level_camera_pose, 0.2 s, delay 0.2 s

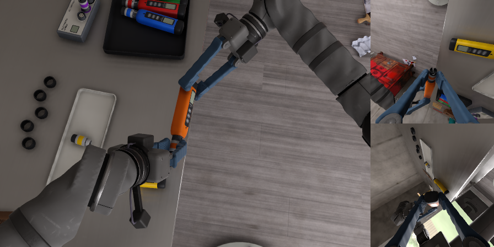R 19 674 325, -71 33 -62, 44 90 -4, 34. L -20 675 189, 38 83 41, -92 32 21, 20. Camera 798, 1 94 34, 100 -1 0
R505669331429533438544590496034 L495669297538583541408532521020

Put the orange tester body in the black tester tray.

R505668332429533438545589497000 L495669297538583540408533520034
